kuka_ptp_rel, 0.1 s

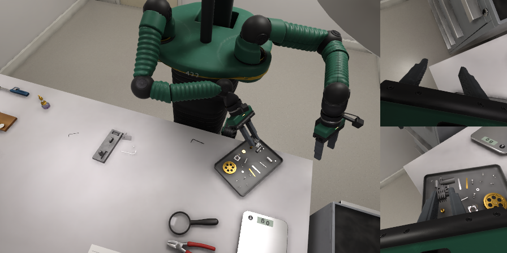R joints -2 115 78 113 21 -63 64, 309 311 98, 33 66 -68, 90 -44 0, 24. L joints 120 103 91 124 63 -87 58, 301 570 154, 19 28 -94, 82 -57 0, 70. Torso joints 685. Base. Camera 893 231 985, -53 -18 -83, -33 95 0

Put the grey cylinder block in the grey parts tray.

R: PTP_REL {A1 -1.02, A2 -0.21, A3 -1.25, A4 -1.53, A5 -0.87, A6 1.08, A7 1.66}
R: GRIP(18.4)
L: PTP_REL {A1 -0.04, A2 -0.01, A3 -0.01, A4 0.09, A5 -0.04, A6 -0.06, A7 0.12}
